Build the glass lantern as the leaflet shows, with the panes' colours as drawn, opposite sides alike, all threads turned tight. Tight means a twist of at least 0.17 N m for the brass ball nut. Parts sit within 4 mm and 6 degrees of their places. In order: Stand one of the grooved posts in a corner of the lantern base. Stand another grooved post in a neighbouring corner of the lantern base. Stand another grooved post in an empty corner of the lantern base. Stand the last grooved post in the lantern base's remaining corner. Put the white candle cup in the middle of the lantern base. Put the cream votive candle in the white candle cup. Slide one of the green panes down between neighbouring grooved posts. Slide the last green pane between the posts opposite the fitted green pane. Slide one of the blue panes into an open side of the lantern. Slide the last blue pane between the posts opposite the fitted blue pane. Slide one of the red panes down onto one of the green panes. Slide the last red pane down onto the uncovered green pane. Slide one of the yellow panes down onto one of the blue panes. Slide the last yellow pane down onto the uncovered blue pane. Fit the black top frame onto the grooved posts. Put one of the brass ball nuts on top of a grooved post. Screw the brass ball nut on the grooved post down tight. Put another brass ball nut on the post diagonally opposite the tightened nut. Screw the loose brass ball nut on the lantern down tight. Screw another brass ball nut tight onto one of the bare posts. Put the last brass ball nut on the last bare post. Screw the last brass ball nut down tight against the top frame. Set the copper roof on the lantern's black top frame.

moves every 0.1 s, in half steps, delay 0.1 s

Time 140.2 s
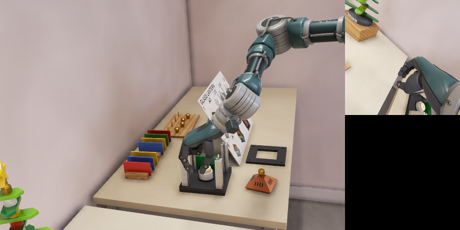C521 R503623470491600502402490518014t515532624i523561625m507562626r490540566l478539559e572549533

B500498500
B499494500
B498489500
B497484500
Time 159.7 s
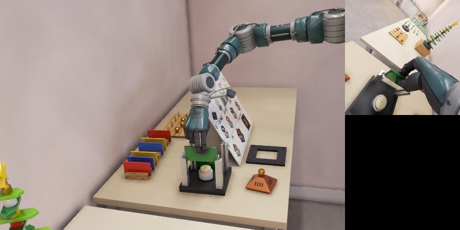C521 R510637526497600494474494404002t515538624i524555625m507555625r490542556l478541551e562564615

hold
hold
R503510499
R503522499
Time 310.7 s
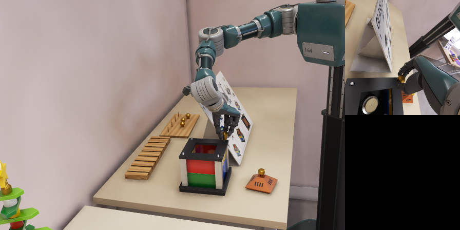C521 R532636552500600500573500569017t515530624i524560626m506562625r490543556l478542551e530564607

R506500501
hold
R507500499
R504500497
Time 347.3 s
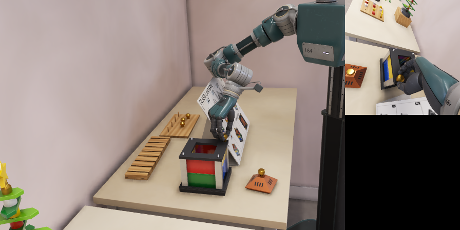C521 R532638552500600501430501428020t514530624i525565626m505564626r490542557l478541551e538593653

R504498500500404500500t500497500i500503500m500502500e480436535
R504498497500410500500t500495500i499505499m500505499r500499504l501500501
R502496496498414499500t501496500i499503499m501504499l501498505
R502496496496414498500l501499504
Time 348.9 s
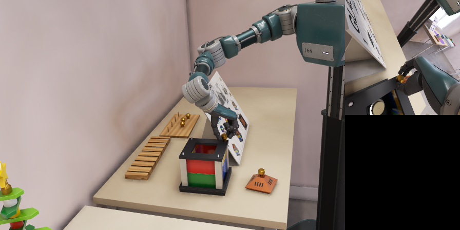C521 R532638551501600499583500556022t515528624i524565625m506564625r490540566l479539560e531573609

Ri499500500m500496500
Rm500495500
Rt500506499i499496499m500498499l500500499
Rt501515497i499491498m499494497r500500497l501500497
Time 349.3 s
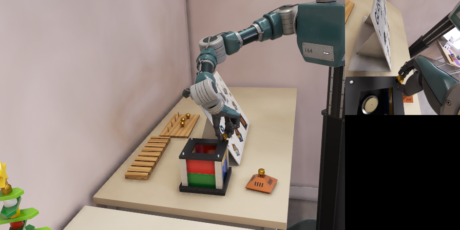C521 R532638551501600500573499568022t515526624i523564626m506561626r490540566l478539560e531572607

Rt502522493i499488496m499491495
R500500500499512502500m499490495r500500497l501501497
R500500500499552502500t502520493i498487496m500489495r500500497l501500498
R499500502500590500500l500500498e489514555
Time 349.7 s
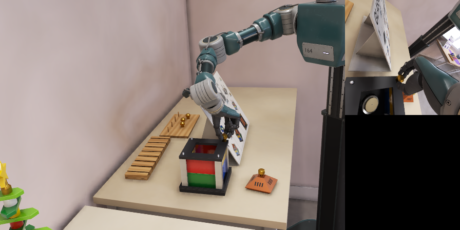C521 R532638551500600500575500566017t515530623i524563625m505561625r490540563l479539557e531572608

R500500504500608500500t503519494r500500497l500500498
R500500504500612500500l500500498e488510593
R503500504500612500500t505520494r499501497l500501498
R503500504500612500500
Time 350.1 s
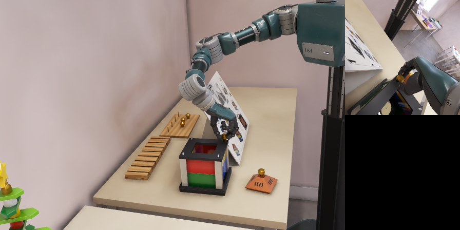C521 R532638551500600500600500501016t513530623i524562625m506561625r491540559l479540554e528575623

R503500504498612499500e503500606
R504500505498608499500r500501498l500501498
R505500503498600499500
R505500503500592500500t509520494r500501499l500501499
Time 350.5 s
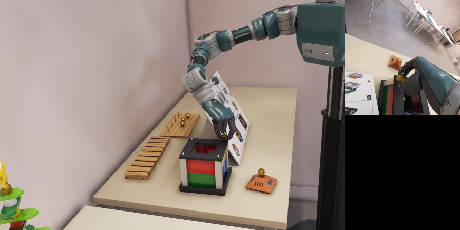C521 R532638551500600501564501423016t510531623i524561625m506562625r490541557l478541551e529574648

R505500503500584500500
R506500501498580499500t512520493m499486494r500501500e510498537
R506500501498578499500e517530532
R506500501500582500500t513520493e526566523
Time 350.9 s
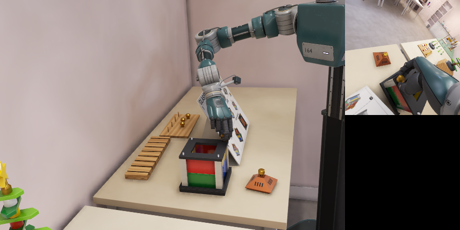C521 R532638551500600501516501401016t509531623i524561625m506563625r490542556l478542551e530573654

R504500500500590500500e533588506
R500500500500598500500
R496500503500604500500t499514495i499493497m500483492
R495500506502594501500t496502500i500498499m500489496
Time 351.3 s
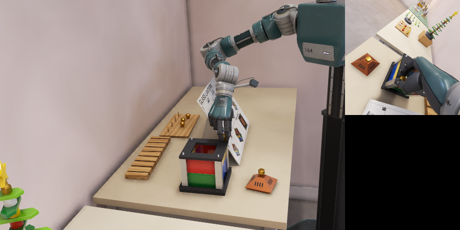C521 R533638550501600500447501415001t524543620i523554623m506564626r490543556l478542551e537591653

R495500509501558503500t498494502i500502501m499498500
Rt498493502i500503501m499501500
R498502512502506501500t498494502i500503501m499502500
R499502511502490501500t497495501i500502500m500502499
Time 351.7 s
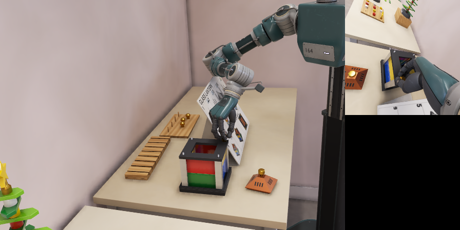C521 R532638550500600499421500438010t525537622i523559625m506566626r490543556l478542551e538594649

R499502506502456501500t498497500i499501499m500502499
R500502504502424501500t495493500i499505499m500504499r500499502l500499502
R500500504500412500500t493491502i499507500m500503500r500499504l501498503
R502500501500410500500t492494502i500502501m500495500r500498509l501497508
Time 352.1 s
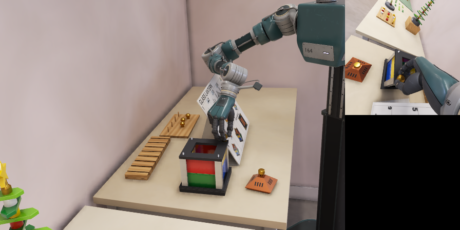C521 R532638551500600501443501418021t522531623i523565625m506568625r490542557l478542552e537590655

R504498497500414500500t495497501i500502500m500495500e481450506
R504498497498424499500m500494500
R504496497498456499500t500506499i500497499m500498499
Rt501515497i500492499m500494497r500500498l500501498
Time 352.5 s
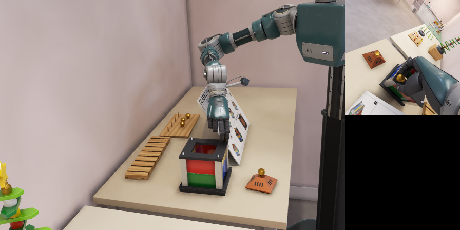C521 R531639552500600501500501400028t515525624i523569625m506565626r490540565l479538559e533581657

R504498500t502522494i499489498m500491496r500500497l501500497
R503498499498502499500t501516495i499493498m500493496r500500497l501501497
Rt501512496m500492497r500500497l501501497
Ri499494499r500500497
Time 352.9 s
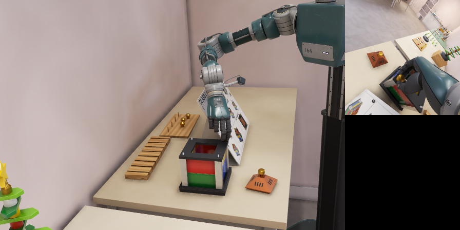C521 R532638552501600500506500400018t515531623i523564624m506564625r490540562l479539556e533581657

Rt501512497r500500497l500500498
Rr500500497l500500498
hold
Rm500493497r500501498l500501498
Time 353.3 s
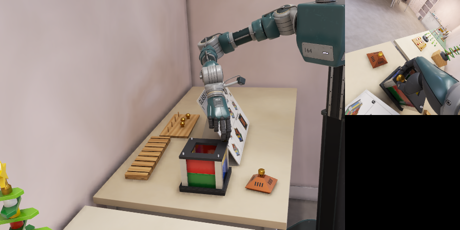C521 R532638551501600500506500400018t515531624i523564625m506563625r490540558l479540553e533581656

Rt502519493i499492497m500491496
R504498500500502500500t502521493i499491497m500490496
R504498500500518500500t502522493i499490497m499488496r499501499l500501499
R507498499500544500500
R507500499502560501500
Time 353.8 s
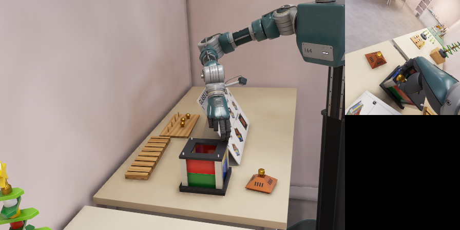C521 R532638552501600500491500400017t513531624i524563625m506564626r490542557l478542551e534581657

R505500498502564501500t506523492i498490497m500486494r500501499
R505500498500564500500t508526490i498489496m500484493
R505500498499566502500t511529488i498488496m499482492r500501499e506528480
R505500498500566500500t514530487i497488496m499481491
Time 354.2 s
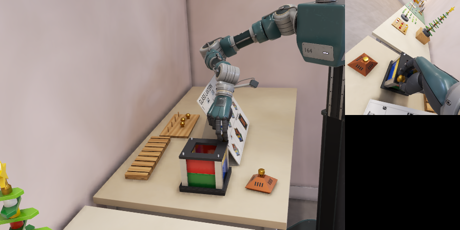C521 R532638551500600500447500415015t507533623i524561624m506564626r490543556l478542551e536587655

R506498497502566501500t515530487i497488495
R506498497502550501500t517529487i497487495
hold
R505498498t520530487
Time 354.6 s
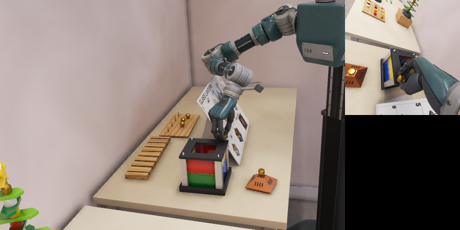C521 R532638551500600500422500438014t506533623i525561624m507564626r490543556l478542551e536592649

hold
Rt518529487
R506498497501502498500t510514496i498494498m499491497
R505498498t499500500i500499500m500500501
R504500500500502500500t500499500i500501500m500501500
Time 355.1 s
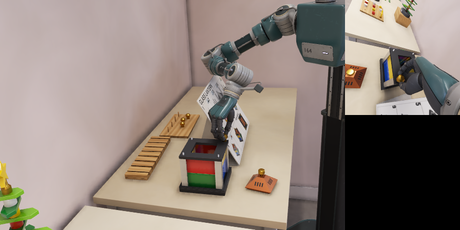C521 R532638551500600500421500438015t506533623i525561625m508564626r490543556l478542551e536592649

R504500502502502501500t500499500i500501500m500502500
R504500502502474501500t501499500i500502500m500502499
R502500501502428501500t505498501i499502500m499499499r500499502l500499502
R501500503500404500500t510511498i498496499m498491497r500498509l501498508e486438552
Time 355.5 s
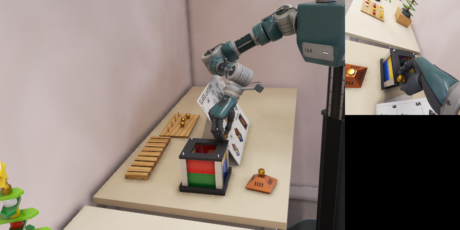C521 R532638551500600501430500428020t506530623i525564625m508567626r490543556l478542551e536589653

R501500503500404500500t510524493i497489497m498486495r500498506l501498505
R503498499498416499500t508533486i497483494m499482492r500500501l501500500e482440513
R504496497498452499500t504531487
Rt501531486m500485493r500500497
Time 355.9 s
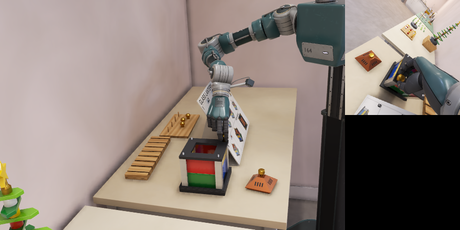C521 R531639552500600501487501401016t516533624i524564625m506563625r490541561l479540555e533578657

Rt499531486m500486494r500501497l500500498
Rt498531486
R506498497498502499500
R506498497500506500500t497531486r500501498l500501498
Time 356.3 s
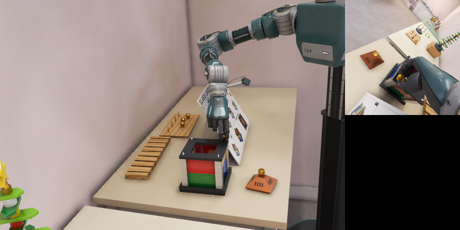C521 R531639552500600501488501401016t516533624i524564625m505563625r490542558l479540553e533578657

R506498497500524500500
R508498497500542500500t497530486
R506498497500552500500
R505498496500554500500
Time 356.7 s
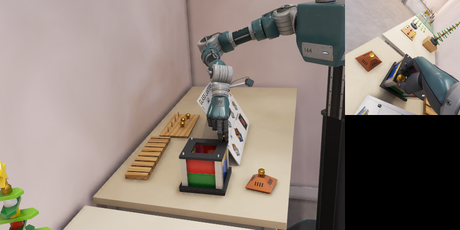C521 R532639552500600501467501406016t511533623i524563625m506564626r490542556l478541551e534582656

R505496496499554502500t501530487i497486495m500484493l500501500
R504496497499554502500
R502496496500554500500
R501496498500548500500t509529488m499482492
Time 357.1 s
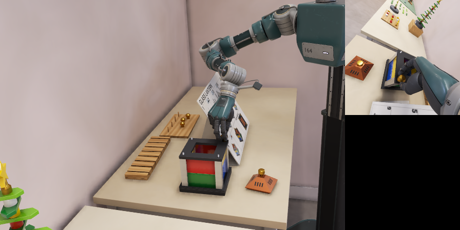C521 R533639551500600500434500425014t504534622i524560624m507565626r490543556l478542551e535588651

R500496500500528500500
R502496501502510501500t513529489i498491497m498481492
hold
Rt515529489
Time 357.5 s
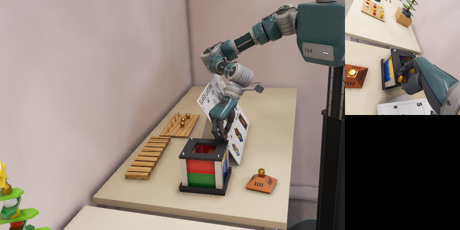C521 R533639550501600500422500438013t501534622i524559624m508565626r490543556l478542551e535590648

Rt511521493i499494497m498486494
R501496503500502500500t503506499i499498500m500496499
Rt499499500i499500500m501500500
R498498504502502501500t499499500i499501500m501501500
R498498504502492501500t500498499i500501499m500501499
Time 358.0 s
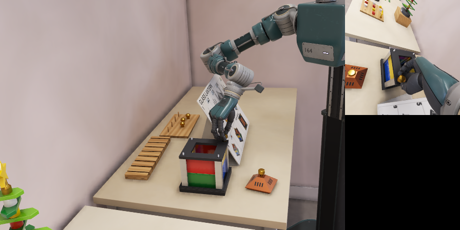C521 R532638551500600500421500438015t501533622i524561625m508567626r490543556l478542551e535590649

R500500504502452501500t500498499i500501499m500502499
R503500504500414500500t514503502i499501500m499495499r500498510l501497509
R504500502500404500500t514502503i499502501e487438543
R502500501500410500500i499502501m499498500
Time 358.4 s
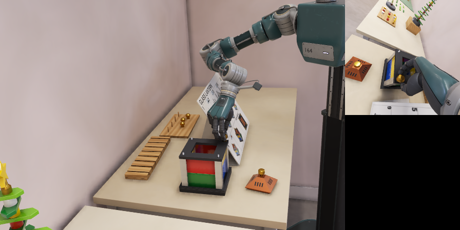C521 R532638552500600501452501412019t508532623i524565625m507566625r490541562l479540556e534582656

R504498497498432499500t503509497i499494498m499496498r500500501l500500501
R506498497496466498500t500521491i499487496m499491496r500500497l500500497
Rt500528488i498485495m499488495l501500497
Rt499524490i499489497m500490496r500500497
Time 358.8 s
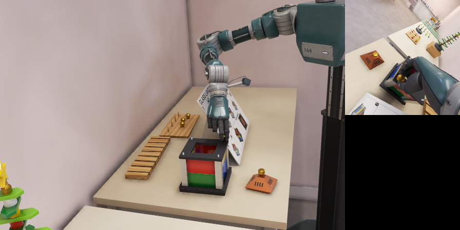C521 R532639552500600500489500401017t513532624i524564625m506564625r490540564l479539558e532578657

R504496497500502500500t500526489i498488496m500489495r500500497l501501497
R504496497500504500500t500529487i498487496m500488495
R504496497500512500500t500530486i498486495m500487494r500500497l500500498
R504498497500530500500t500530486r500500497l500500498
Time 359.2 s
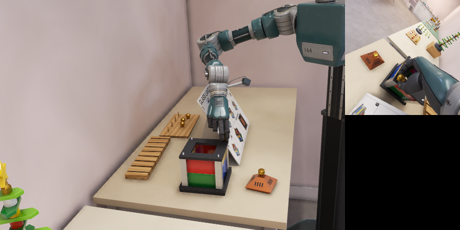C521 R532639552501600500487500401016t511533623i524564625m506564625r490540561l479540555e533578657

R504498497502546501500t500530486l500500498
R504496497501552503500i497488496r499501498l500501498
R504496497499554502500e503520486
R502496496500554500500t505528488m499485494r500501499l500501499
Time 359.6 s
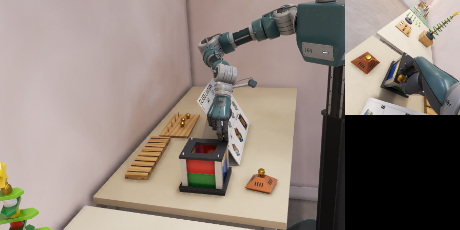C521 R532639551500600500456500410014t505534622i524562624m507566625r490541558l479540552e534583655

R501496498500552500500t507525490i498491497r500501499l500501499
R501496498502552501500t509519494i499495499m499488496
R500496500502544501500t512522492i499495498m499486494r500501499l500501499
R502496501502524501500t513525491i498493497m499485494r500501499
